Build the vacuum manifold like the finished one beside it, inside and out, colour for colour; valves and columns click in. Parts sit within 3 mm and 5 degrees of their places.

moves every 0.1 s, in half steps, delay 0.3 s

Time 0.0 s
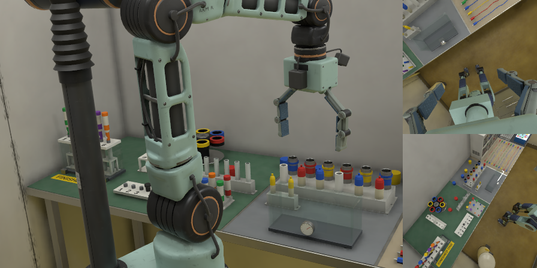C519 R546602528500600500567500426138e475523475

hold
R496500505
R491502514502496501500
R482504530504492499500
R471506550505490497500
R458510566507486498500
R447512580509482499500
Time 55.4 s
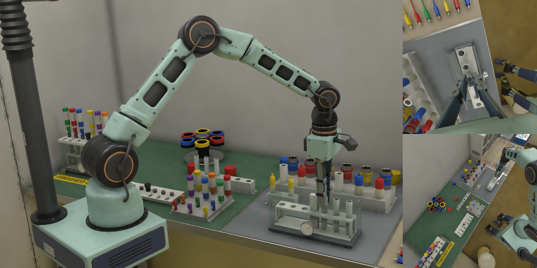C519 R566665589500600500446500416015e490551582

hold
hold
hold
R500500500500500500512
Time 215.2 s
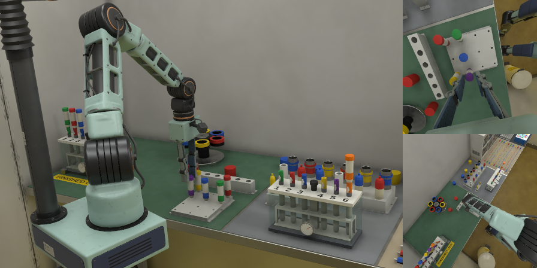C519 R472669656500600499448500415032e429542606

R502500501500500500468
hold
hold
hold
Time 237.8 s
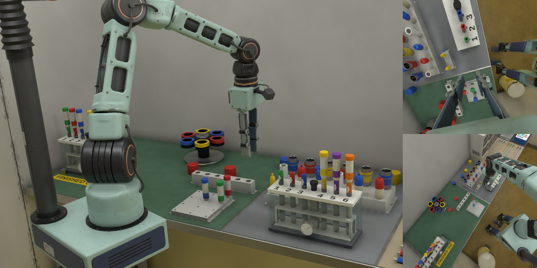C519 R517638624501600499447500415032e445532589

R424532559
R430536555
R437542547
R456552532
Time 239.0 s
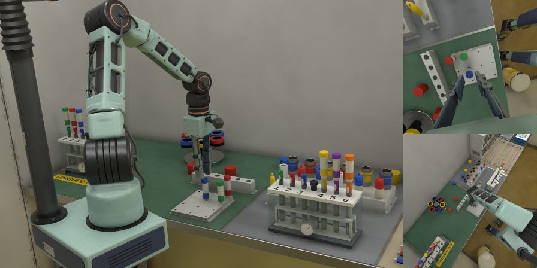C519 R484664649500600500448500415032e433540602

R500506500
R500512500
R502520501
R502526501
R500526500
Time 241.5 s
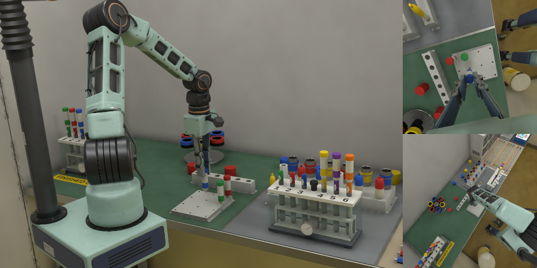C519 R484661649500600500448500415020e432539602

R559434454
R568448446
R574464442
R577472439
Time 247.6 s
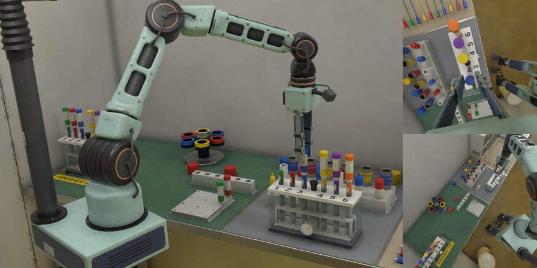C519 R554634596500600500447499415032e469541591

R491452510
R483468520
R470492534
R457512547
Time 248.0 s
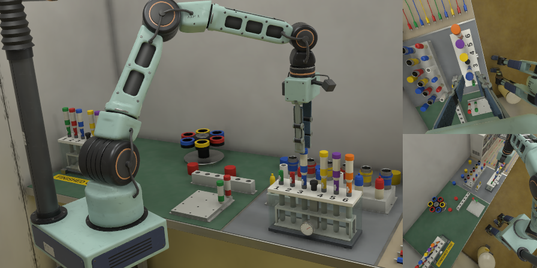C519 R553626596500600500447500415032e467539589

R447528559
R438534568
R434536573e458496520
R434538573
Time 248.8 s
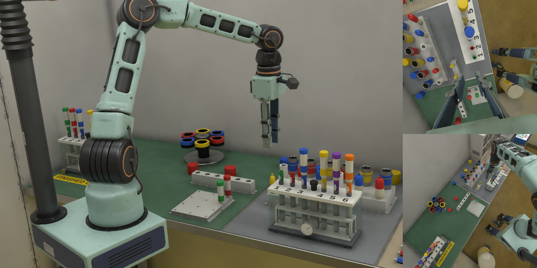C519 R532631619500600499447499415032e453536592

R434538573
R437540570
R444548564e474522534
R454558552
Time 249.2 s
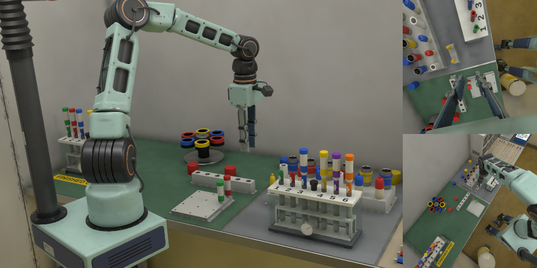C519 R519638633500600499448499415032e446537596

R467568536
R481570521
R492560510
R499542504
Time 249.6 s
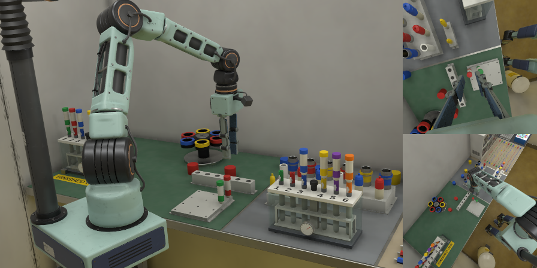C519 R505650649500600499448499415032e440541604

R500522500
hold
hold
R500500500
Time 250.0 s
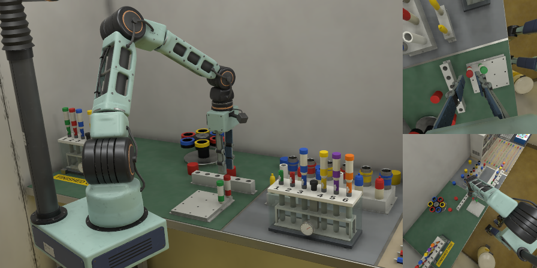C519 R502663652500600499448499415032e441546609

hold
hold
R500504500
R500512500
R500522500
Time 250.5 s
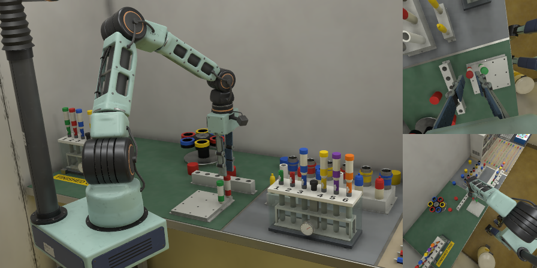C519 R502664652500600500448500415032e441546610

R500528500
R500528500
R500522500
R500514500
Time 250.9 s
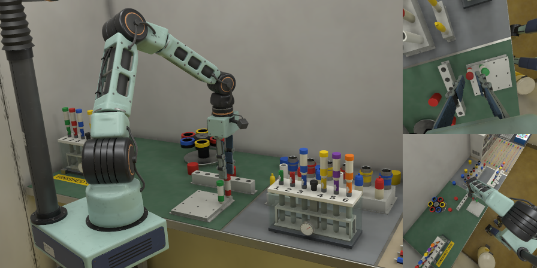C519 R502667652500600500448499415032e442547611

hold
hold
R500500500500500500468
hold
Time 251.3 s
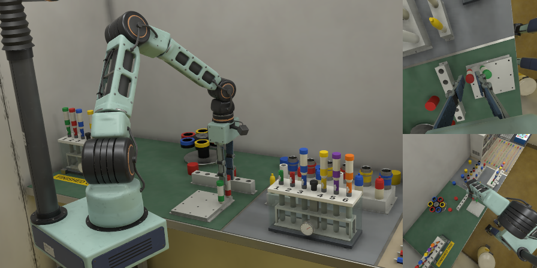C519 R502672652500600499448499415032e443549613

hold
hold
hold
hold
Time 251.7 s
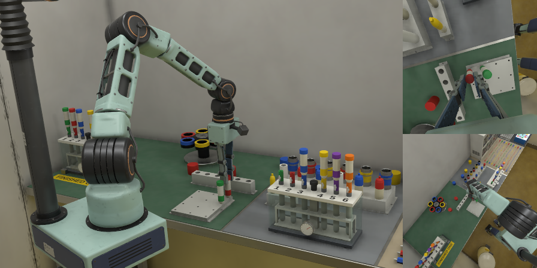C519 R502672652500600499448499415021e443549613

hold
hold
R500490500
R500476500
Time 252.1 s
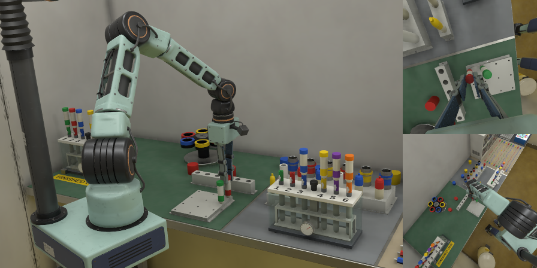C519 R502672652500600499448499415020e443549613

R499454497
R501434498
R506414494
R513402485e487466462
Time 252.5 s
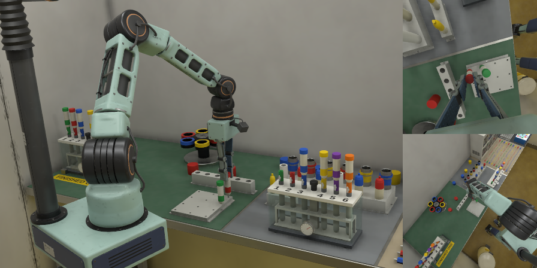C519 R502668651500600499448499415020e443548612

R523400474
R531408462
R544420447
R552434437
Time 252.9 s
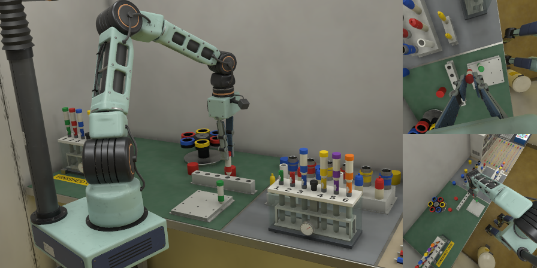C519 R504648649500600500448500415020e440541604

R561448429
R567460423
R568470421500502500500
R568474421
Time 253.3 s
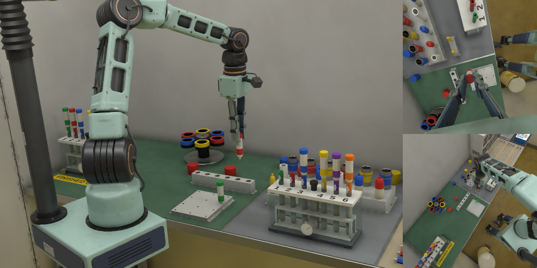C519 R514631637500600500448500415020e442535594

R568476421e532504493
R567478423
R563480428
R554484436498502499500
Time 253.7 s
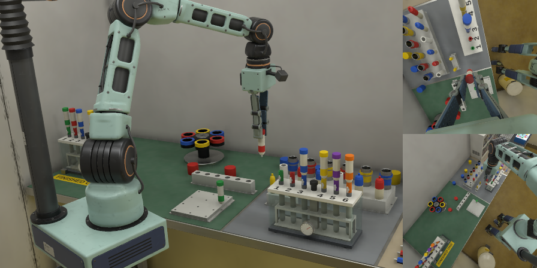C519 R530624620500600500447500415020e449533589

R541498450
R530514466
R516526482
R507530492
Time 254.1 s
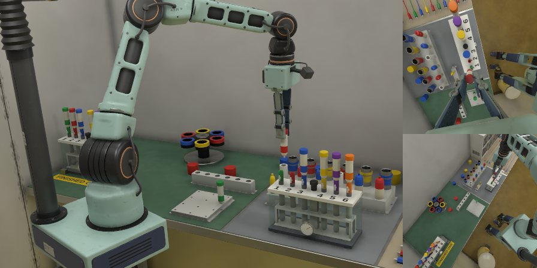C519 R543621604499600500447499415020e457535588

R503522499
hold
hold
R500500500
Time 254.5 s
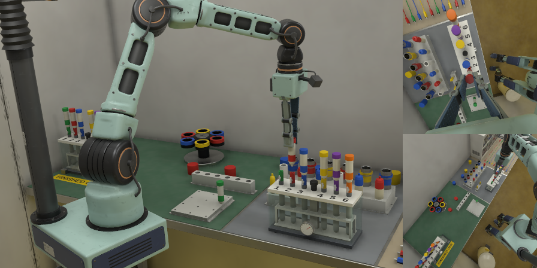C519 R546626601500600499447499415020e461537589

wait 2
R500504500
R500510500503500499500
R499516502
R497518501501500498500
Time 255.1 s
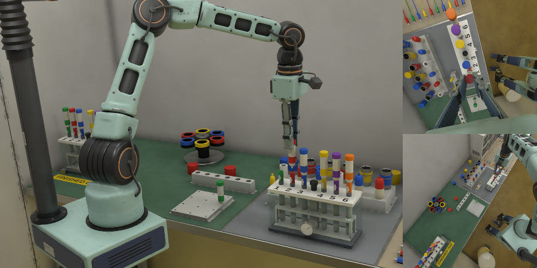C519 R546627601500600499447499415020e462537589

R500518500
R500518500
R500520500
R500522500
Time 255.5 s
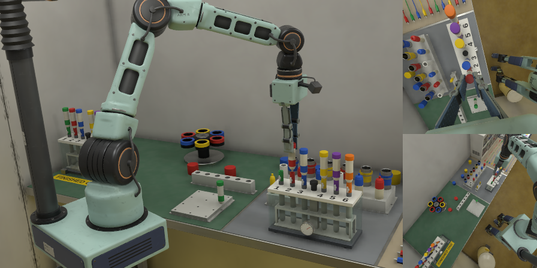C519 R546630601501600500447501415020e461537589

R500530500
R500538500
R499542502
R499544502
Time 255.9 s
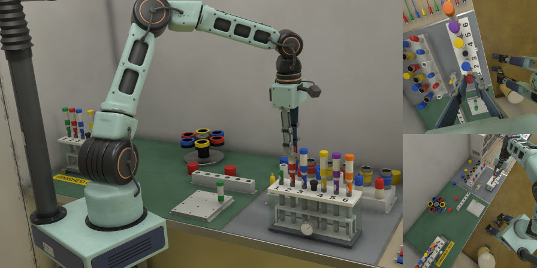C519 R546632601501600500447501415019e462537589

R499542502
R497538501
hold
hold
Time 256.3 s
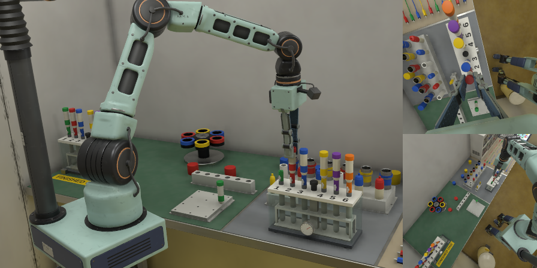C519 R546633601503600501447502415020e462537590

R497522501
R497512501
R497502501
R497494501
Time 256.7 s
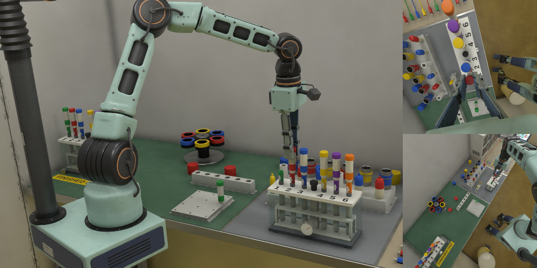C519 R546634601503600501447502415019e462538590

R498492499
hold
R500496500
hold
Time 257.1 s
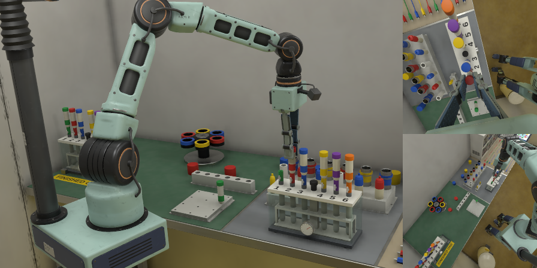C519 R546634601502600500447501415019e462537589

hold
hold
R500502500e499504508
R500506500500500500513
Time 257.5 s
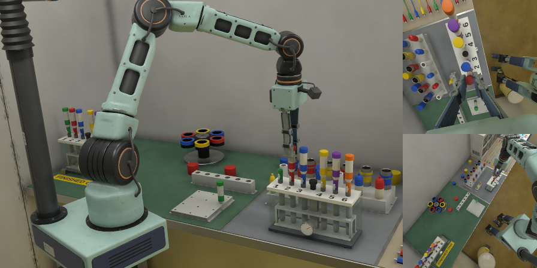C519 R546633601501600500447501415019e462537589

R500506500
hold
hold
hold
hold
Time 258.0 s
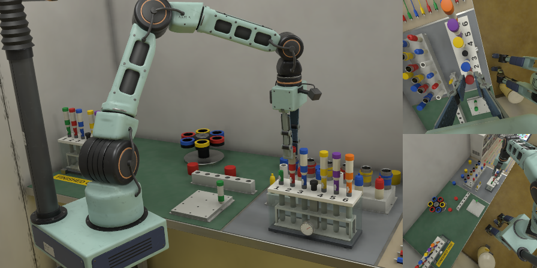C519 R546634601501600500447501415031e462538590

R500490500
R500478500
R499460502
R497448503
R489452509
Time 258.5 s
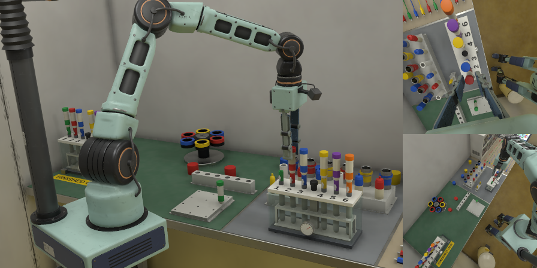C519 R546633601501600500447501415032e462538590

R478470516
R465494531
R450516543
R437530553499498502500
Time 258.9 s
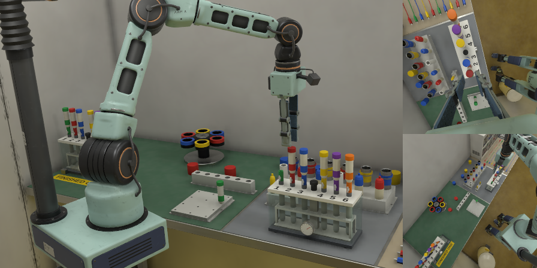C519 R545623602501600500447501415032e459535587

R428536561
R423538563e458494507
R423538563
R425538564500498500500
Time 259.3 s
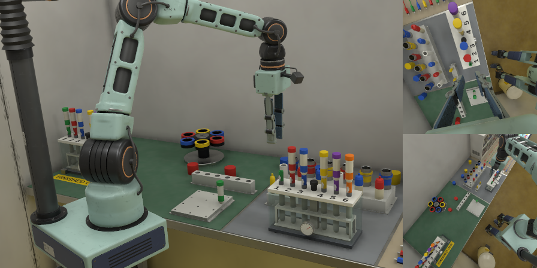C519 R534625611501600500447500415032e452533586

R427538563
R425542564
R428548561499500502500
R437560553
